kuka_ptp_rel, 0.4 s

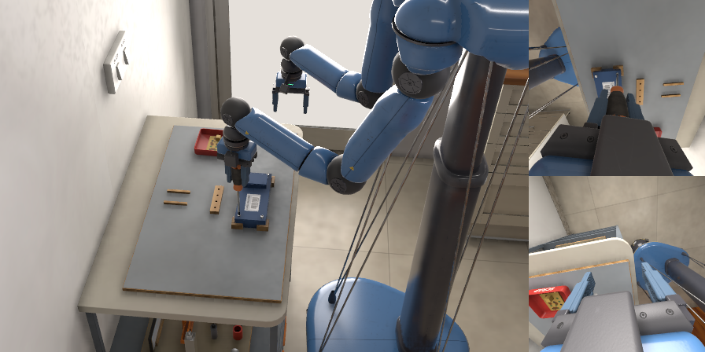R joints 46 -4 100 0 -96 49, 312 -453 102, 0 0 -100, -100 8 0, 86. L joints -31 15 92 0 -108 100, 462 -11 190, -1 0 -100, 94 -35 -1, 33. Torso joints 829. Base. Camera 377 1392 1468, 1 -74 -67, -100 -1 0

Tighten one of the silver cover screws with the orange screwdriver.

L: PTP_REL {A1 -0.07, A2 -0.23, A3 0.31, A4 -0.30, A5 -0.04, A6 -48.13}
L: GRIP(0.0)
